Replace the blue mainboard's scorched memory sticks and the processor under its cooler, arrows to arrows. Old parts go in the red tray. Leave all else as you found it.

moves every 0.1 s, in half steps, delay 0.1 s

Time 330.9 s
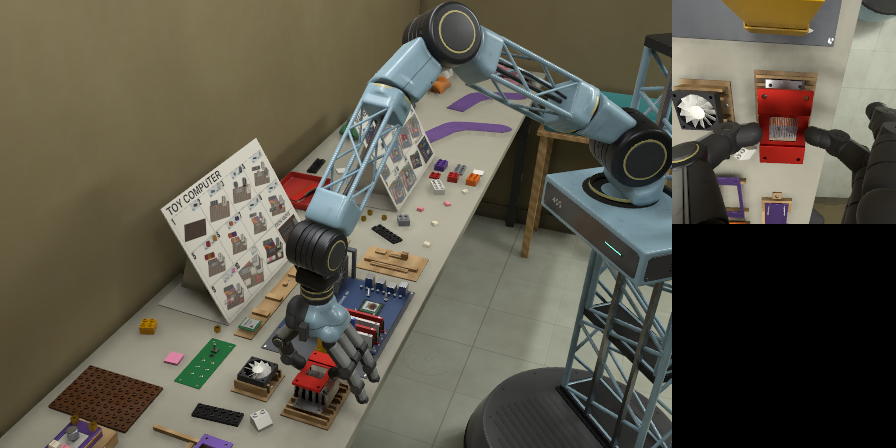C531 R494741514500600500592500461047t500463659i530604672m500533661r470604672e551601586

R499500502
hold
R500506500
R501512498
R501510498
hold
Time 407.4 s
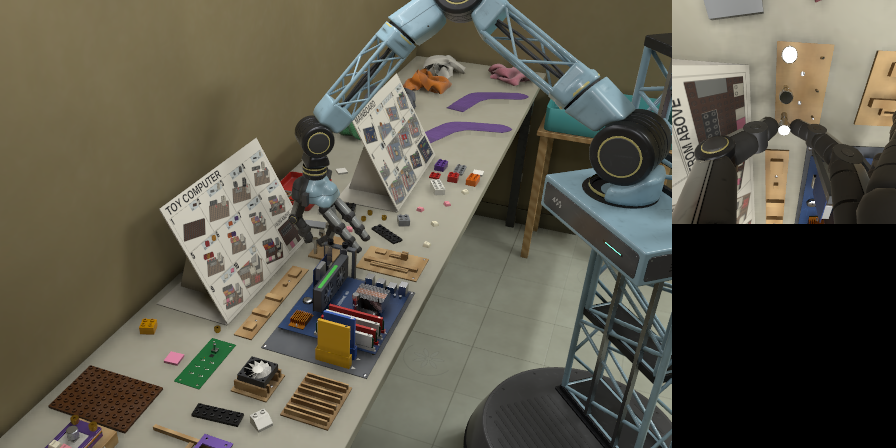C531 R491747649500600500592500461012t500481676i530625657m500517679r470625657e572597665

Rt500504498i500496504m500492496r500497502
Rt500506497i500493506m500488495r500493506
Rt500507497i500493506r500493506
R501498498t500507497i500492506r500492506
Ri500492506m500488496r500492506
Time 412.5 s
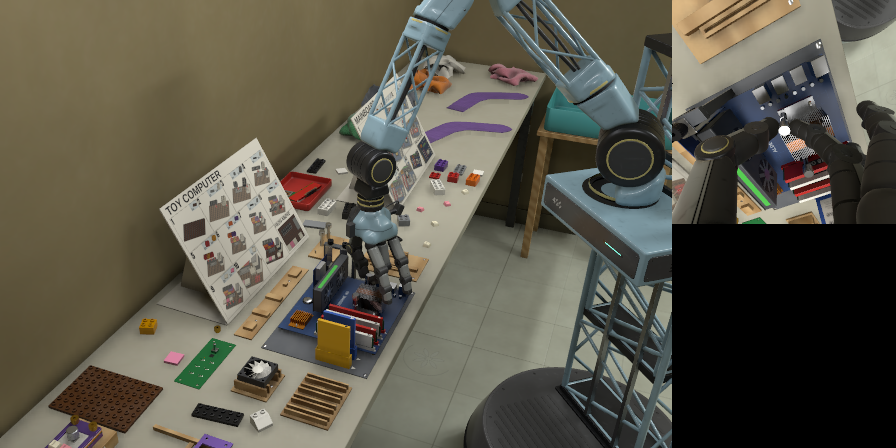C531 R523742599502600498558497419011t500482675i530595676m500516678r470595676e575574629

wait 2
Rt500504499m500492497
R500498500t500501500m500498500
R500500500t500499500m500501500
R500502500500500500500
R500500500t500499500
R500498500t500499500m500501500
R500494500t500496500m500504500
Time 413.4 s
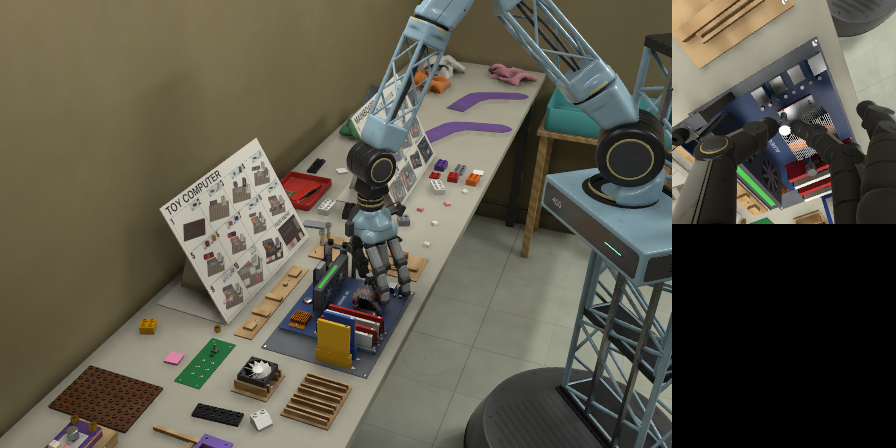C531 R523742599502600497557497418015t500481675i530595676m500518678r470595676e575574629

R500486500
R500478500i500505498r500505498
R499470504500498500500t500498500i500517491r500517491
R489456524500492500500i500520488r500520488
R477446550500488500500i500518488r500518488
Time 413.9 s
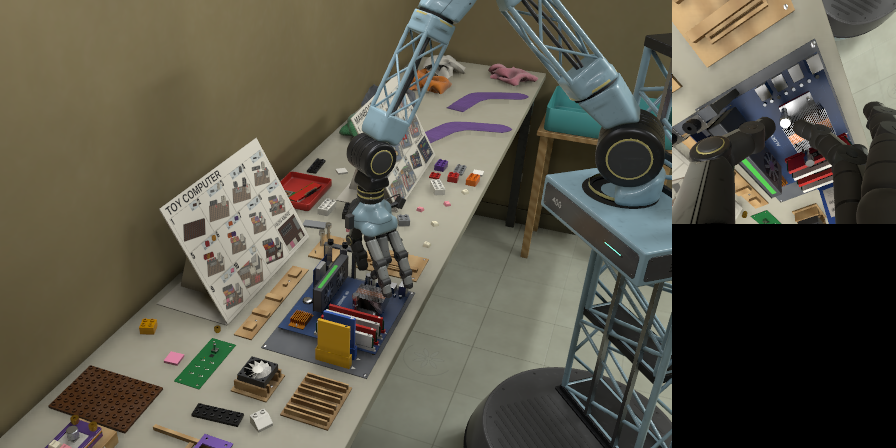C531 R522736600502600498559497419022t500477676i530606671m500522678r470606671e578571630

R465444569500482500500t500499500i500513490r500513490
R461450578502478501500i500509493r500509493
R459462584502476501500
R457474590502476501500i500503498r500503497
R454490593500476500500
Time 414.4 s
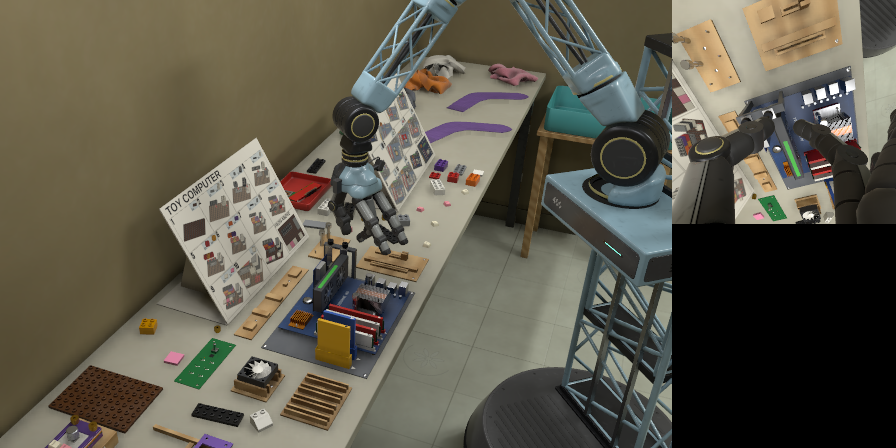C531 R512722623501600499575499433023t500476676i530624657m500522678r470623658e588570646

R454502593502476501500
R456516592502476501500
R458530589502476501500r500501500
R462548584502478501500
R463560575502480501500
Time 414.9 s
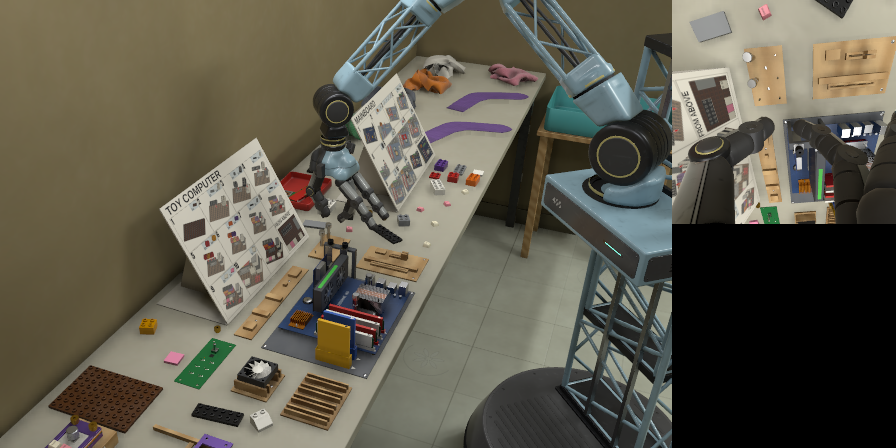C531 R501727645501600499587499450023t500476676i530624657m500522678r470626656e586579659

R470564563500484503500
R475560549502486504500e479554537
R487542528
R495524506
R500510497i500500499
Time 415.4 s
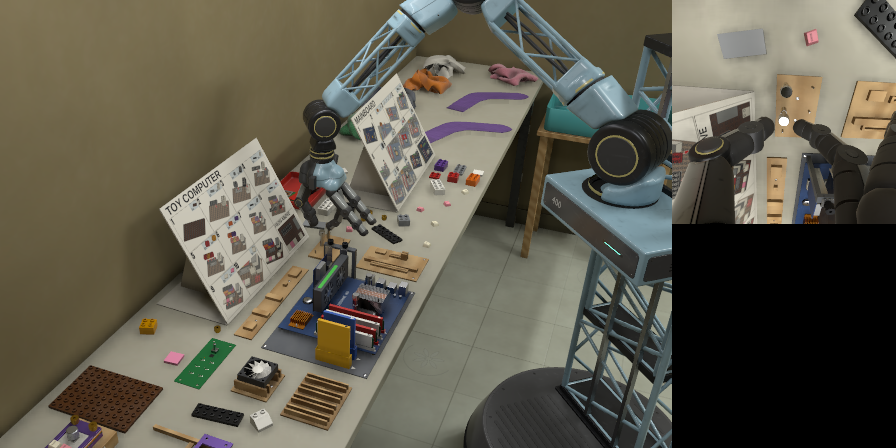C531 R495741659500600500592500461023t500476676i530624657m500522678r470625657e580594670

hold
R500500500500500500500i500501499
hold
hold
R501510498
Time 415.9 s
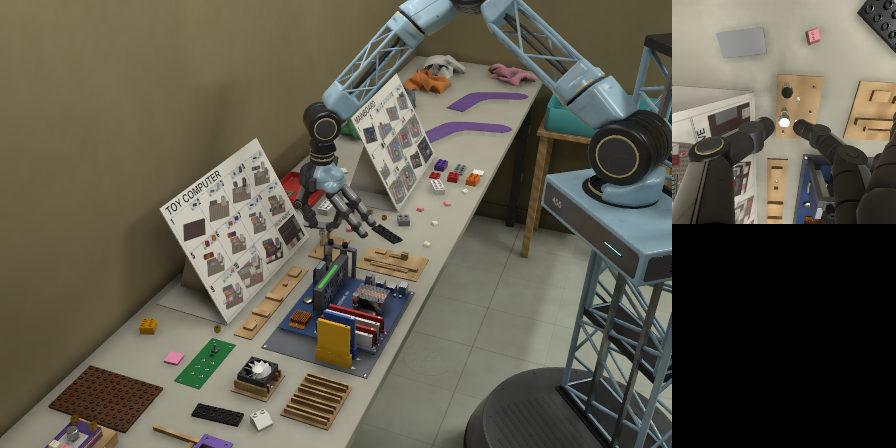C531 R495742658500600500592500461023t500476676i530625656m500522678r470625657e579594670

R501518498
R500524497
R498522499
hold
R500502500
